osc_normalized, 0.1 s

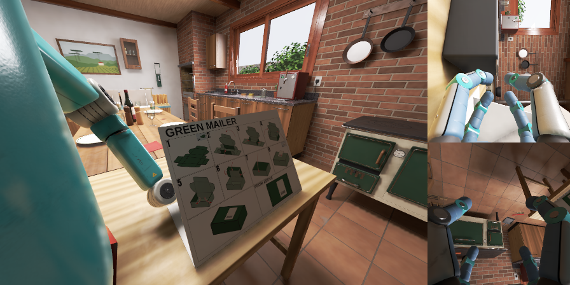R 416 -305 1111, 43 21 -88, 40 83 39, 94, tips 0 -53 123, 54 0 124, 0 54 123, -53 0 123. L 435 449 846, 97 24 1, -18 69 70, 26, tips 0 19 123, 20 0 123, 0 -20 123, -20 0 123. Base. Head 50 23. Camera 136 71 1122, 60 70 -38, 76 -65 0

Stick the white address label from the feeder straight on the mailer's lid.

[0.000, 0.000, 0.000, 0.000, 0.000, 0.000, -0.48, 0.000, 0.000, 0.000, 0.000, 0.000, 0.000, 0.000, 0.000, 0.000, 0.000, 0.000, 0.000, 0.036, 0.011, 0.000, -0.008, -0.013, 0.015, 0.59, 0.000, 0.000, 0.000, 0.000, 0.000, 0.000, 0.000, 0.000, 0.000, 0.000, 0.000, 0.000, 0.000, 0.000, 0.000, 0.000, 0.000]
